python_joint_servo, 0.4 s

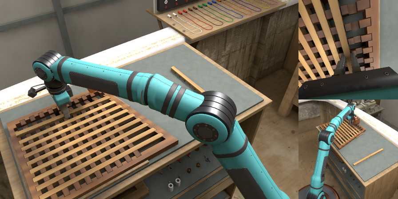R joints -47 30 62 0 88 123, 667 650 48, 0 0 -100, 97 25 0, 17. Camera -143 564 788, 70 -22 -67, -32 -95 -2
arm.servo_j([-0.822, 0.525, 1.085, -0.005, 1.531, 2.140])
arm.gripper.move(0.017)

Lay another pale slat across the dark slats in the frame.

arm.servo_j([-0.820, 0.524, 1.084, -0.003, 1.535, 2.139])
arm.gripper.move(0.028)
